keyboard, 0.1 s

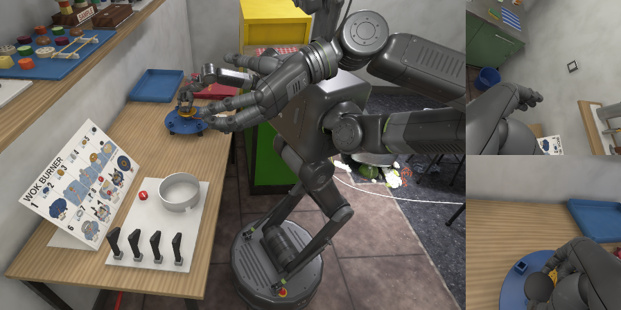R -245 740 1151, -23 93 -28, -78 0 63, 24, tips 15 20 124, 14 72 125, 6 45 63, -10 42 56, -22 42 51. L -23 217 405, -92 16 37, 29 -37 88, 96, tips 15 12 123, 21 -106 124, 4 -106 125, -13 -107 122, -28 -104 102. Base. Camera 901, -1 68 74, 100 1 0

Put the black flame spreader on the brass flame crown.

R> w17 e2 x15
